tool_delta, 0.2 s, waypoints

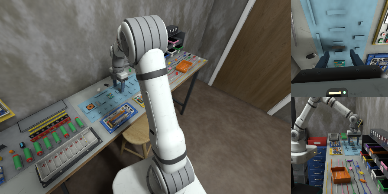R -168 525 572, -12 99 -12, 74 1 -67, 64. Camera 557, 0 73 68, 100 0 0

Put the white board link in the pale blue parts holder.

R487515491499502482508
